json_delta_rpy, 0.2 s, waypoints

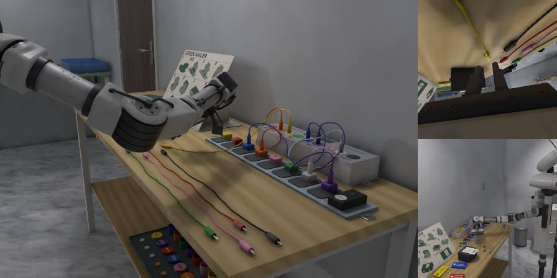R 663 298 52, -54 45 -71, -64 -77 -1, 22. Base. Camera 536 -773 368, 20 93 -30, 98 -21 0

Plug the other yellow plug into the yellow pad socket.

{"arm": {"position": {"x": -15.8, "y": 11.8, "z": -24.0}, "rotation": {"roll": 0.0, "pitch": 0.0, "yaw": 1.5}}, "base": {"forward": 0.2, "left": 0.0, "turn_left": 0.0}}
